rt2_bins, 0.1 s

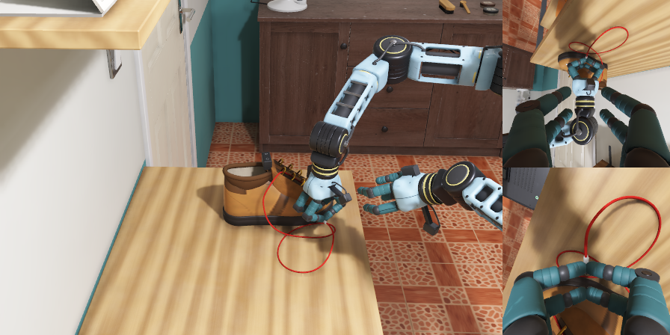R 529 -135 55, 4 -6 -100, 90 44 1, 0, tips 19 -7 108, 19 7 109, -19 6 108, -19 -6 108. L 443 -7 204, 50 -70 -50, 81 58 0, 41, tips 19 28 131, 19 -28 131, -19 -29 131, -19 28 131. Base. Camera 789 982 875, -8 -86 -51, -100 9 0

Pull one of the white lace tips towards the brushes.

0 127 128 137 129 128 128 255 128 128 128 128 128 128 128 128 128 128 128 128 128 128 128 128 128 128 163 128 128 128 128 128 128 128 128 128 128 128 128 128 128 128
